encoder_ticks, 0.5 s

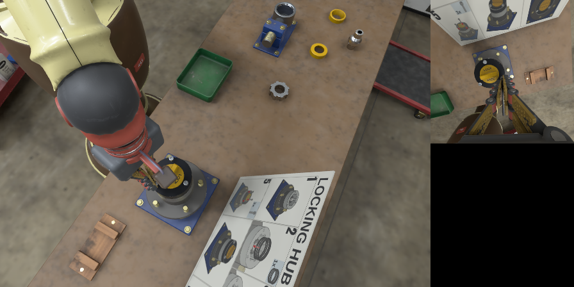R joints 41 12 32 90 -1 45 160, 455 -372 184, 0 -2 -100, -34 -94 1, 4. Torso joints 259. Camera 629 -487 726, -13 38 -91, 94 35 1
2515,2186,2410,3074,2037,2562,3866,4,259

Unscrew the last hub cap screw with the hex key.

2516,2185,2411,3076,2041,2560,3799,0,259
